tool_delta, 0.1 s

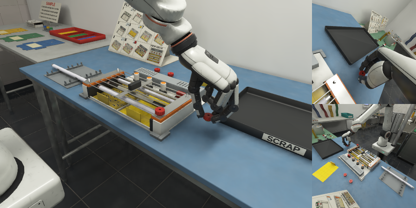R 150 318 498, -1 100 -1, 96 1 -29, 17, tips 22 48 176, 34 86 178, 8 86 177, -14 61 79, -31 60 72. Base. Camera 380, 1 50 86, 100 -1 0

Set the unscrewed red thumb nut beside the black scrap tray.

R501500525499499515485t501512497i499494498m501494498r500500500l501500500 B500500500
